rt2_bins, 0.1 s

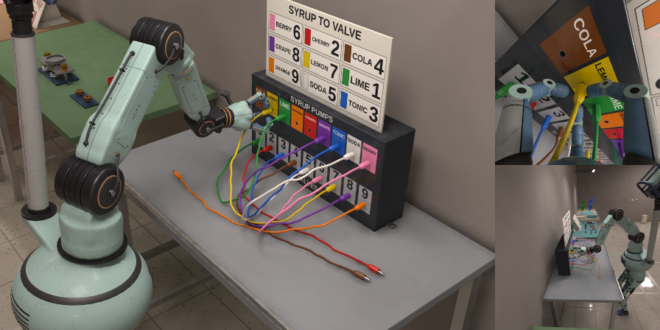R 650 173 199, 98 -1 -21, 10 -87 48, 30, tips 0 -23 133, 20 12 133, -20 11 132. Base. Camera -477 -1204 1101, 52 68 -52, 79 -61 0

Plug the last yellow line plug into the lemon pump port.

0 128 128 128 128 128 128 219 128 128 128 128 128 128 128 128 128 128 128 128
